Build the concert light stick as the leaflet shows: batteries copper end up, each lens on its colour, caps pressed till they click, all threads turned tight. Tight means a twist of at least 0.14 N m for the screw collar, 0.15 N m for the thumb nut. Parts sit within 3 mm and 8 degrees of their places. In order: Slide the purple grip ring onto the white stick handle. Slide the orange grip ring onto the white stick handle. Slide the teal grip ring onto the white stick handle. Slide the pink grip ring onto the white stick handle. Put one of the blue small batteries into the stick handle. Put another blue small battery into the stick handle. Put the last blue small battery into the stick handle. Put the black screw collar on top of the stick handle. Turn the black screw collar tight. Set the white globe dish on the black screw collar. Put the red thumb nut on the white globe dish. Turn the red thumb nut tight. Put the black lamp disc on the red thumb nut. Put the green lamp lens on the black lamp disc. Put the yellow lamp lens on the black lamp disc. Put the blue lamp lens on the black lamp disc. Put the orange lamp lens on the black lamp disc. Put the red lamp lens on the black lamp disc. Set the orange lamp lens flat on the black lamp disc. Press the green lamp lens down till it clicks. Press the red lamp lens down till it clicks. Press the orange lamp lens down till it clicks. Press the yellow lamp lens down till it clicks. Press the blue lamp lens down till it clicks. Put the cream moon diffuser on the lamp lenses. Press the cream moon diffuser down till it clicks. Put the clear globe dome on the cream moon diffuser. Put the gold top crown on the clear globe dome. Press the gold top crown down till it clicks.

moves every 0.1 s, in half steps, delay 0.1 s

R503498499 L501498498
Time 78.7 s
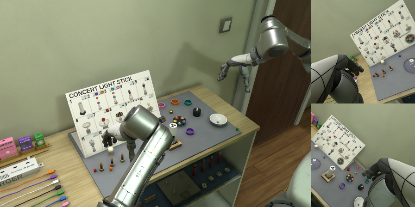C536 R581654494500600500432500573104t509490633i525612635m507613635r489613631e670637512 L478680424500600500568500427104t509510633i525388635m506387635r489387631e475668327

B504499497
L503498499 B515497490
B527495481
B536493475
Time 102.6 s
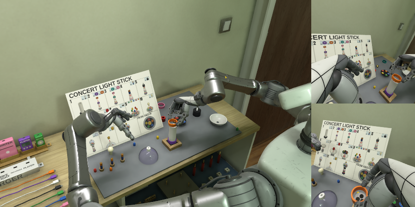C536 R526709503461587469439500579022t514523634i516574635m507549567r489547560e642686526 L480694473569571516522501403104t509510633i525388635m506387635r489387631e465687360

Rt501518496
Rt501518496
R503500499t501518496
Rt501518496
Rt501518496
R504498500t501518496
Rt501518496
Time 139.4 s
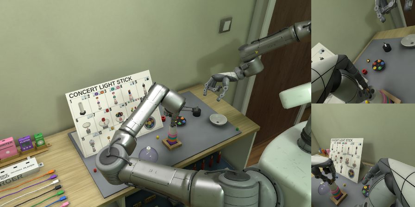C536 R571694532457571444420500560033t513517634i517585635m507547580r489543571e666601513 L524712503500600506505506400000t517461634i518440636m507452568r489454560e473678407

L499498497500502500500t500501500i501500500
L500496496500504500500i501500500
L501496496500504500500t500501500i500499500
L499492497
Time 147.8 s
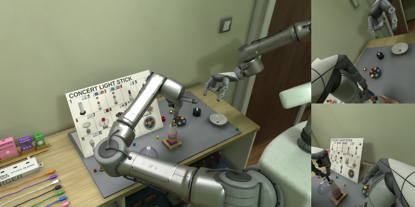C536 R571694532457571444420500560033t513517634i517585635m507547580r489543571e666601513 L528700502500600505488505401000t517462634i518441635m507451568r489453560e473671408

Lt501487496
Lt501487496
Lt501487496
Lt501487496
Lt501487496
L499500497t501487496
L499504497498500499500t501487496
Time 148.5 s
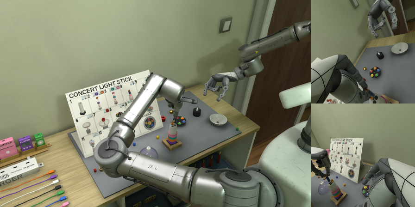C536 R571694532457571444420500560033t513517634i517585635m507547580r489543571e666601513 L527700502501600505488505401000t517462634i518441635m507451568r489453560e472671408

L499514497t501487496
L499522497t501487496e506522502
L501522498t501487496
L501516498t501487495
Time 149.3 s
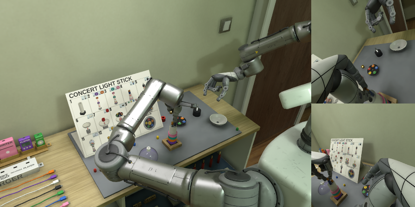C536 R571694532458571444420500560033t513517634i517585635m507547580r489543571e666601513 L527706502501600504488504401000t517462633i518441635m507451568r489453560e473675407

L501500498t501487496
L501514498t501487496
L501528498t501487496
L499528497t501487496
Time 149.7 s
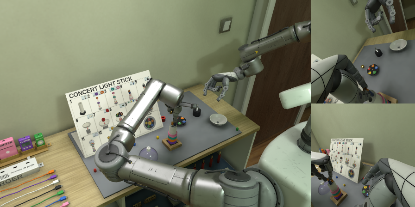C536 R571694532457571444420500560033t513517634i517585635m507547580r489543571e666601513 L527707502501600504488504401000t517462634i518441635m507451568r489453560e473676407

L499522497t501487496
Lt501486496
L501502498t501487496
Lt501487496
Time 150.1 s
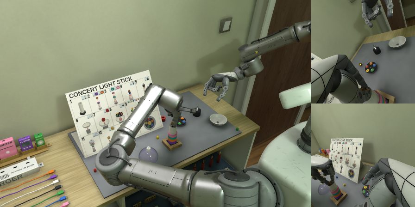C536 R571694532458571444420500560033t513517634i517585635m507547580r489543571e666601513 L527712502501600504488504401000t517462634i518441635m507451568r489453560e473678406

Lt501487495
Lt501490497i502510497
Lt500497499i500503499
L500496496502502501500t500501500i500500499
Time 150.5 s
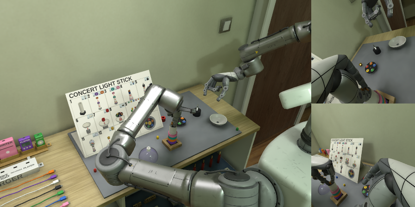C536 R571694532458571444420500560033t513517634i517585635m507547580r489543571e666601513 L527712502501600504488504401000t517462634i517441635m507451568r489453560e473678406

L500496496502504501500i500500499
L499498497500504500500t500501500i500499500
L501498498500504500500
L501492498t500503500i500497500
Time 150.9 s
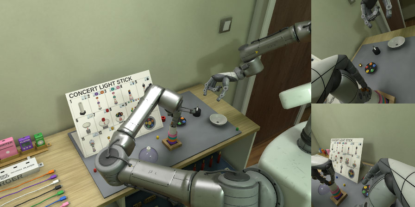C536 R571694532458571444420500560033t513517634i517585635m507547580r489543571e666601513 L527712502501600504486504401002t516464634i517439635m507451568r489453560e473678406

L501470498t499506500i499492500m500501503r500501503
L494452493500496500500t499507500i499491500m500501505r500501505
L463460474500492500500t499504500m500501508r500501506
L427480456500488500500t500501500m500501507r500501506
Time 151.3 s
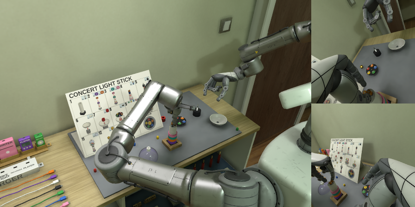C536 R571694532458571444420500560033t513517634i517585635m507547580r489543571e666601513 L527706502501600504486504401011t515469634i517432635m507452570r489454563e472675406

L408494444500486500500m499499504r500501505e468500423
L405498442500486500500m499500502r500502504
L406498443500486500500m500500502
L408498444500486500500m500500502
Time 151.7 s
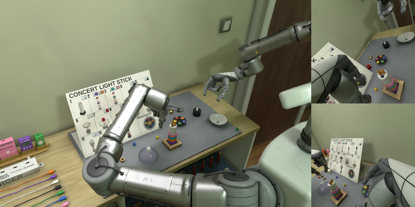C536 R571694532458571444420500560033t513517634i517585635m507547580r489543571e666601513 L509704491500600505495505400013t515470634i517429635m507453577r489456570e466673390

L407498446500486500500m500500502
L407498446497486501500m500500502
L406500443497486501500
L408498444500486500500
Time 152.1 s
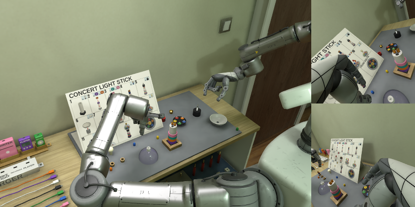C536 R571694532457571444420500560033t513517634i517585635m507547580r489543571e666601513 L489704479500600504506504400013t515470634i517429635m507453579r489457571e462671372

L407498446500486500500r500500501
L409498447500486500500
L427500456500488500500
L443500464499490502500
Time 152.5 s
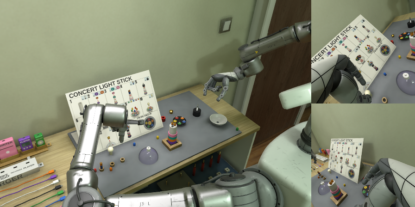C536 R571694532458571444420500560033t513517634i517585635m507547580r489543571e666601513 L468704468500600505516505401013t515470634i517429635m507453580r489457571e461667356

L453502473499492502500e501472470
Re495502502 L449510471499490502500e501418470
L436526461500486500500e506396470
L432548455502480501500e507436471
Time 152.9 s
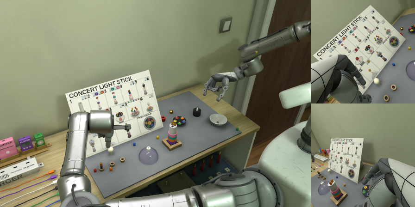C536 R571694532458571444420500560033t513517634i517585635m507547580r489543571e666601513 L456705461499600504523504403013t515470634i517429635m507453580r489457572e462658348

L447572466502480501500e503490488
L468582478500484500500
L487572490500488500500
L499546497
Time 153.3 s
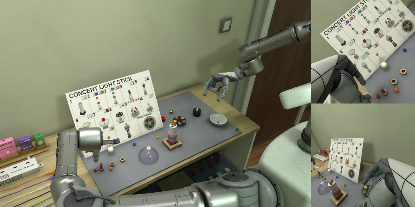C536 R571694531458571444420500560033t513517634i517585635m507547580r489543571e666601513 L444720453498600504536505407013t515470634i517429635m507453580r489457572e463652344

L504518500499496502500
L504502500
hold
hold
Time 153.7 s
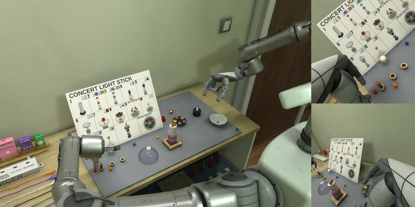C536 R571694531458571444420500560033t513517634i517585635m507547580r489543571e666601513 L444726453498600504540504408013t515470634i517429635m507453580r489457572e462654344

hold
hold
L504496501
hold
hold
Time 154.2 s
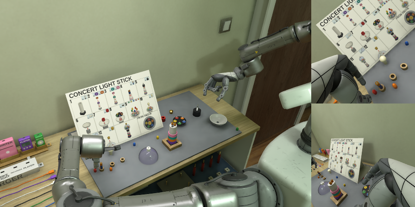C536 R571694532458571444420500560033t513517634i517585635m507547580r489543571e666601513 L444726454498600504540504408013t515470634i517429635m507453580r489457572e462654345

hold
L510504513
L520512525
L522524530
L520530525
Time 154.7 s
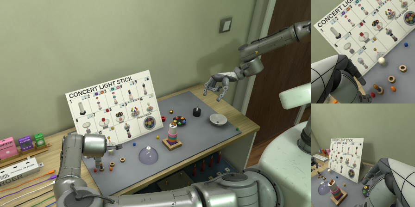C536 R571694531458571444420500560033t513517634i517585635m507547580r489543571e666601513 L446727456498600504539504408013t515470634i517429635m507453580r489457572e462655348

L512530513
L506524502502500501500
L503514499
hold
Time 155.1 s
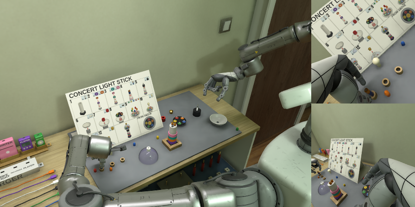C536 R571694532458571444420500560033t513517634i517585635m507547580r489543571e666601513 L448734460498600504540505408013t515470634i517429635m507453580r489457572e461659352

hold
hold
Lt500497500i500503500
Lt501496500i500505500
Li500505500
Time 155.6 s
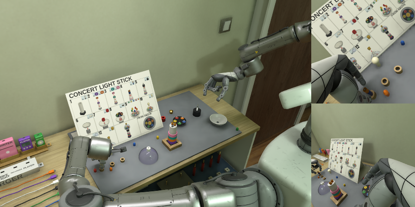C536 R571694532458571444420500560033t513517634i517585635m507547580r489543571e666601513 L448735460498600504539505408012t515469634i517430635m507453580r489457572e461660352

Lt500497500i500505500
Lt500497500i500505500
Li501505500
Lt501497500i501505500
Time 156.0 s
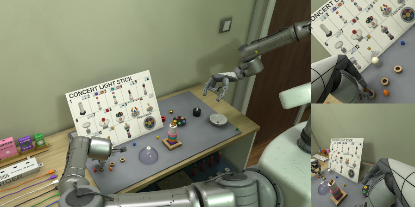C536 R571694532458571444420500560033t513517634i517585635m507547580r489543571e666601513 L448734460498600504539505408004t516465634i517436636m507453580r489457572e461660352

Lt501497500i501505500
Lt500497500
Lt500497499i500505498r500500499
Lt501491497i502510496m500500497r500500497
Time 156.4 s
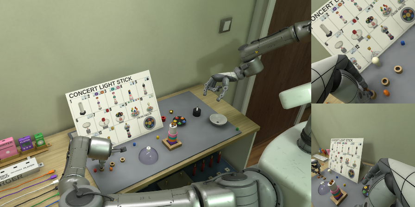C536 R571694532458571444420500560033t513517634i517585635m507547580r489543571e666601513 L448734460498600505539505408001t516463634i518440636m507453580r489457572e461660352

Lt501486495i502514494
L504488500t501486496m500500496r501500497
L510468502t501486496m500500497r501500497
L529456514500494500500t501486496m500500497r500500497
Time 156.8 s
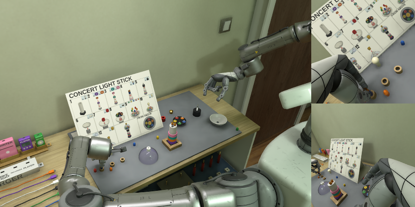C536 R571694532458571444420500560033t513517634i517585635m507547580r489543571e666601513 L448734460498600504539505408000t516462634i518441635m507453577r489457568e461659351

L558456527500484500500t501486496m500500497r500500497
L577460539500478500500t501486496m500500497r500500497
L584460542500476500500t501487496m500500497r500499497
L588462544498476499500t501487495m500500497r500499497
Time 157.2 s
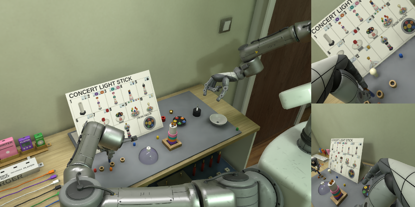C536 R571694531458571444420500560033t513517634i517585635m507547580r489543571e666601513 L459725466497600505548505413000t516462634i518441635m507453573r489457564e461656357

L590462545500476500500t501487495m500500497
L588462544500476500500t501487496m500499497r500499498e507490595
L588462544500476500500t501487496r500498499e512492604
L588462544497476501500t501487496
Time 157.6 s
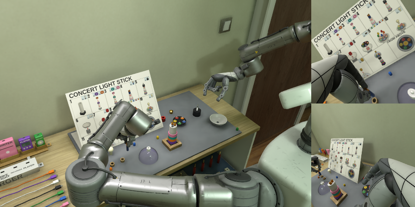C536 R571694532458571444420500560033t513517634i517585635m507547580r489543571e666601513 L477717475497600504564505423000t516462634i518441635m507452569r489456561e461655373

L588462544497476501500t501486496
L588462544500478500500t501486496
L589462542500478500500t501486496
L587462541500476500500t501486495r499499499
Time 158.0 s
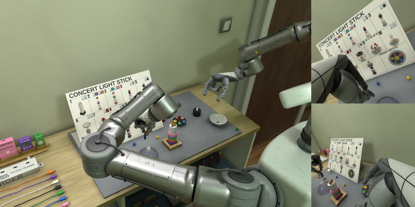C536 R571694532458571444420500560033t513517634i517585635m507547580r489543571e666601513 L496709486496600504577505436000t516462634i518441635m507452568r489454561e466653396

L586462543500476500500t501486495
L584464542500476500500t501486495e566460599
L583466540498478499500t501487496e577428593
L567476531500480500500t501487496e572430574
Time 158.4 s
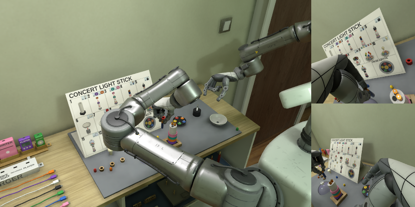C536 R571694532458571444420500560033t513517634i517585635m507547580r489543571e666601513 L515702495496600503587505451000t517462634i518441635m507452568r488453560e478648419

L541494516500482500500t501487496e550464548
L517506505500488500500t501487496e526492526
Lt501487496
Lt501487496
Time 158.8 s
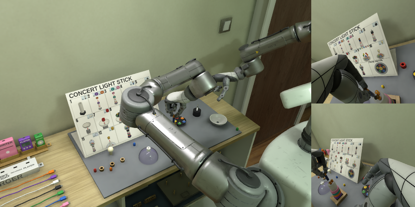C536 R572694532457571444420500560033t513517634i517585635m507547580r489543571e666601513 L525700500495600502593505463000t516462634i518441635m507452568r488453560e489638430

Lt501487496
L501498498t501487496
L499500497501500498500t500486496
L495502496500500496500t500486496e497498497
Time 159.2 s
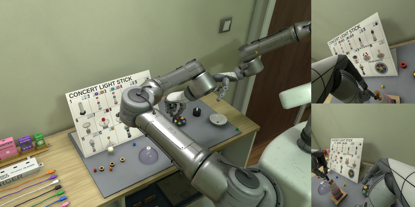C536 R571694532457571444420500560033t513517634i517585635m507547580r489543571e666601513 L525700501495600502593505463000t516462634i518441635m507452568r488453560e489638430

L496508494t500486495e501490498
L498516495t500486495e504492501
L499522497t500487495e503502503
L501518498t500487496e502510505
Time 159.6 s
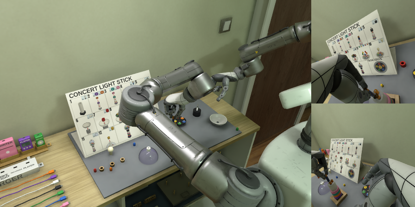C536 R571694532458571444420500560033t513517634i517585635m507547580r489543571e666601513 L524702500497600501593503463000t517462634i518441635m507452568r488453560e489636430

L499512497t500487496
Lt500487496
Lt500486495
Lt500486495
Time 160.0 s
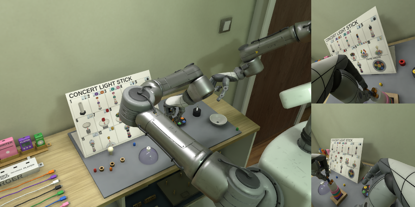C536 R571694532457571444420500560033t513517634i517585635m507547580r489543571e666601513 L524705500497600501593503463000t516462634i518441635m507452568r488453560e489637430

Lt500486496
L499496497t500487496
L500490496t500487496
L500488496t500486495
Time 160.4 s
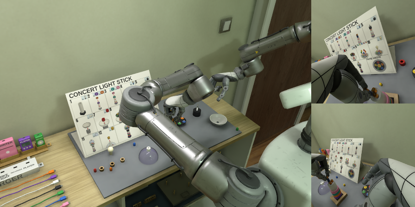C536 R571694532457571444420500560033t513517634i517585635m507547580r489543571e666601513 L524705500497600501593503463000t516462634i518441635m507452568r488453560e489637430

L501490498t500486495
Lt500486495
Lt500487496
Lt500487496
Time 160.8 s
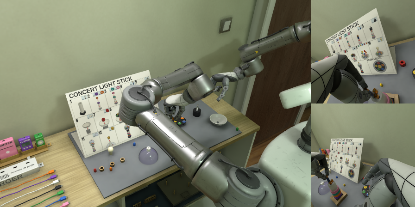C536 R571694532457571444420500560033t513517634i517585635m507547580r489543571e666601513 L524703500497600501593503463000t517462634i518441635m507452568r488453560e489636430

Lt500487496
L500498496t500486495
L499500493t500486495
Lt500486495
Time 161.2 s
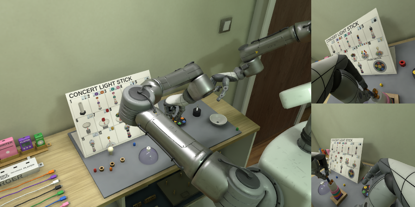C536 R571694532457571444420500560033t513517634i517585635m507547580r489543571e666601513 L524703500497600501593503463000t516462634i518441635m507452568r488453560e489636430

L497498497t500487496
Lt500487496
Lt500486496
Lt500486495
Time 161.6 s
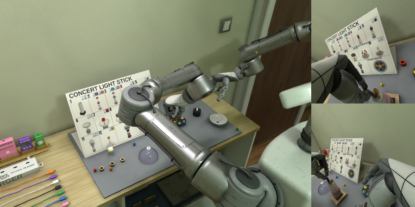C536 R571694532457571444420500560033t513517634i517585635m507547580r489543571e666601513 L524703500497600501593503463000t516462634i518441635m507452568r488453560e489636430

L501500496t500486495
L501504496501500503500t500486495
L501508498t500486496
L499508497t500486496
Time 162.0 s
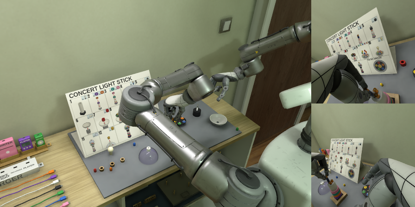C536 R571694532457571444420500560033t513517634i517585635m507547580r489543571e666601513 L524704500496600502593504463000t517462634i518441635m507452568r488453560e489636430

L499506497t500486496
Lt500486495
Lt500486495
Lt500486495
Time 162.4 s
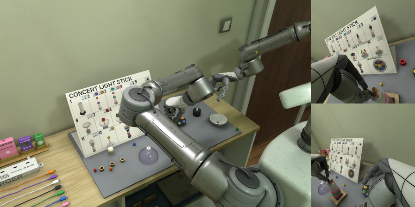C536 R571694532457571444420500560033t513517634i517585635m507547580r489543571e666601513 L524705500496600502593504463000t516462634i518441635m507452568r488453560e489637430

L501500498t500486495
L499514497t500486495
L500528496t500486495
L500528496t500486495
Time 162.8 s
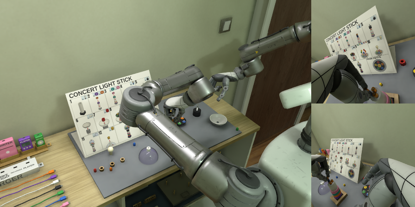C536 R571694532457571444420500560033t513517634i517585635m507547580r489543571e666601513 L524707500496600502593504463000t517462634i518441635m507452568r488453560e489638431

L501522498t500486495
L501510498t500486495
Lt500486496
Lt500486496
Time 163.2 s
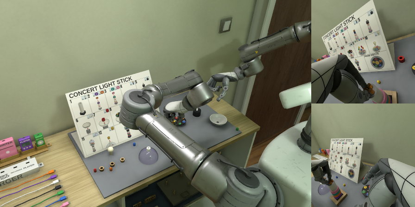C536 R571694532458571444420500560033t513517634i517585635m507547580r489543571e666601513 L524712500496600502593504463000t517462634i518441635m507452568r488453560e490641431

L499498497t500486495
Lt500486495
Rt500497501i500504501m500500505 Lt500486495
Rt498489502i503513502m499505524 Lt499486495
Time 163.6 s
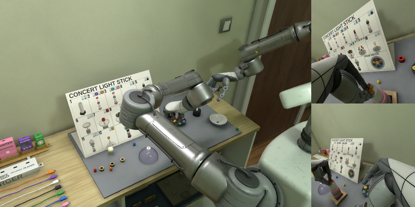C536 R571694532457571444420500560033t513517634i517585635m507547580r489543571e666601513 L524712500496600502593504463000t517462634i518441635m507452568r488453560e489641431

Rt497481500i506522500m498524544 Lt499486495
Rt497479498i506520499m497557546 Lt499486495
Rt498485497i506513498m501557528 Lt499486495
Rm503539508 Lt499486495
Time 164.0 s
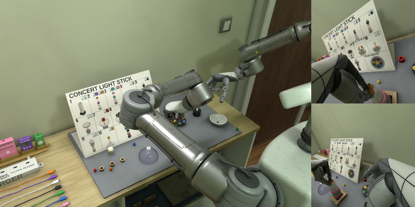C536 R571694532457571444420500560075t510498635i522607636m504573628r489543571e666601513 L524712500496600502593504463000t517462634i518441635m507452568r488453560e489641431

Rm502515500 Lt499486495
Lt499486495
R500500500t501505501i500499501m500499500 Lt500490497i502510497
R497510512506496496500t501509501i500495500m500494499 L500498496500502500500t500497499i501503499
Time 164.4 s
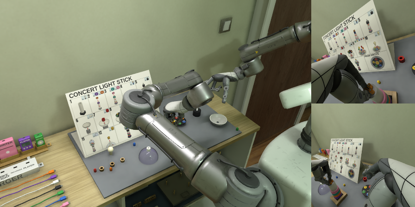C536 R571694532457571444420500560104t509490633i526612635m507612636r489543571e666601513 L524712500496600502593504463000t517462634i518441635m507452568r488453560e489641431

R494522526514492491500t502511501i500492500m500491500 Lt500501500i500500499
R491534539521490485500t502510500i500491500m500490500 L499498497500502500500i500500499
R489542549527488481500t502510500i500491500m500490500 L499498497500504500500t500501500i500499500
R489546554531486482500t502510500i500490500m500489500 L499496497500504500500i500499500
